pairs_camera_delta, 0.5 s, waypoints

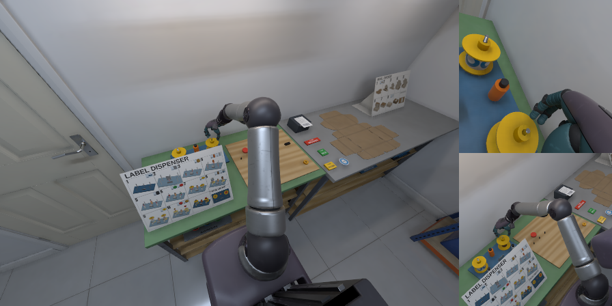R -100 -98 937, 0 67 75, -87 -37 33, 51, tips 15 14 124, 24 80 125, 7 80 125, -10 41 61, -22 40 55. Base. Camera 763, 0 -67 -75

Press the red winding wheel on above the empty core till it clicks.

position x=+204 y=+37 z=+15 rotation rx=+0.1 ry=-6.7 rz=-6.8 grip=+1 thumb thumb_x=+0 thumb_y=-1 thumb_z=+0 index index_x=+0 index_y=+0 index_z=+0 middle middle_x=+0 middle_y=+0 middle_z=+0 ring ring_x=+0 ring_y=-1 ring_z=+5 little little_x=+1 little_y=-1 little_z=+4
